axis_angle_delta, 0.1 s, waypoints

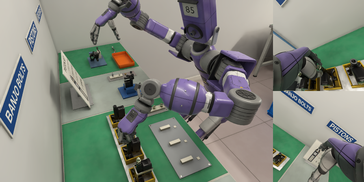R 586 -121 1182, 0 0 -100, 100 0 0, 96, tips 15 -12 123, 21 106 124, 4 106 125, -13 107 122. L 624 285 933, 0 -1 -100, -95 -31 0, 12, tips 15 -34 124, 24 -62 125, 6 -60 124, -11 -42 56. Base. Camera 733 726 1491, -26 -76 -59, -94 35 -4

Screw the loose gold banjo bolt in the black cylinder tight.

right position: 0.0 0.0 0.0
left position: 0.2 -0.1 0.0; rotation: 0.00 0.01 1.00 55.2; gripper: 1.5; thumb: 0.0 0.1 0.0; index: 0.0 -0.1 0.0; middle: 0.0 -0.1 0.1; ring: 0.1 0.1 0.6
base: 0.0 -0.1 0.0
